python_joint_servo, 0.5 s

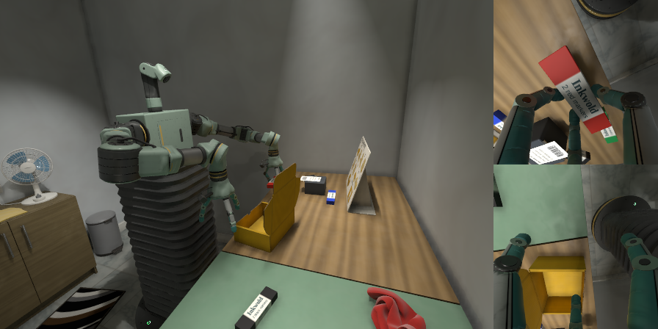R joints 88 42 -98 117 114 -96 -38, 436 -170 159, 0 4 -100, -78 62 2, 142, tips 0 -82 147, 71 41 146, -70 41 146. L joints 50 61 -57 104 105 -109 73, 455 378 96, 4 0 -100, -100 -1 -4, 40, tips 0 35 147, 20 -14 144, -20 -14 144. Torso joints 406. Base. Camera 836 -792 561, -41 87 -28, 91 41 -7
right.servo_j([1.539, 0.732, -1.712, 2.034, 1.988, -1.674, -0.656])
right.gripper.move(0.142)
right.move_thumb(0.000, -0.082, 0.147)
right.move_index(0.071, 0.041, 0.146)
right.move_middle(-0.070, 0.041, 0.146)
left.servo_j([0.873, 1.068, -0.989, 1.824, 1.836, -1.900, 1.278])
left.gripper.move(0.040)
left.move_thumb(0.000, 0.035, 0.147)
left.move_index(0.020, -0.014, 0.144)
left.move_middle(-0.020, -0.014, 0.144)
torso.move(0.406)
base.move(0.000, 0.000, 0.000)

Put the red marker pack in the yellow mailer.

right.servo_j([1.537, 0.733, -1.712, 2.034, 1.987, -1.673, -0.656])
right.move_middle(-0.071, 0.041, 0.146)
left.servo_j([1.035, 0.841, -1.094, 1.910, 1.900, -2.070, 1.598])
left.gripper.move(0.025)
left.move_thumb(0.000, 0.018, 0.141)
left.move_index(0.021, -0.002, 0.142)
left.move_middle(-0.022, -0.003, 0.143)
